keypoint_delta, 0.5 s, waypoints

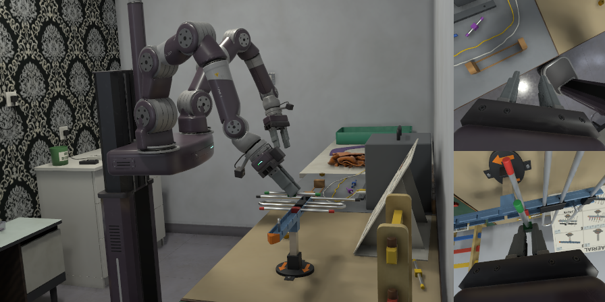R 154 328 1366, 63 75 -23, 34 0 94, 15. L 202 324 2126, 16 91 -39, -84 -9 -54, 40. Base. Camera 535, -1 16 99, 100 6 0

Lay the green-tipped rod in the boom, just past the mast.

R473510406505499511495499483 L499500499501500501501499501 B500500500
